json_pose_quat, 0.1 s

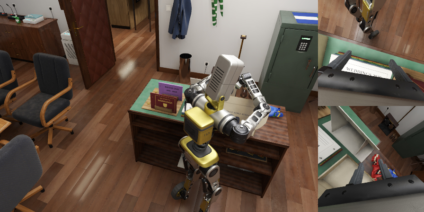R 531 212 1131, 39 51 -77, 88 4 47, 42. L 190 358 914, -21 -25 -95, -68 73 -4, 110. Base. Camera -799 -767 2170, 39 67 -63, 85 -52 -2
{"right": {"position": [0.531, 0.212, 1.131], "rotation": [0.015, -0.602, -0.722, -0.341], "gripper": 0.042}, "left": {"position": [0.190, 0.358, 0.914], "rotation": [0.145, 0.357, -0.919, 0.079], "gripper": 0.110}, "base": [0.000, 0.000, 0.000]}

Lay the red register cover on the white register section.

{"right": {"position": [0.530, 0.212, 1.131]}, "left": {"position": [0.174, 0.375, 0.941], "rotation": [0.134, 0.436, -0.888, 0.065]}}
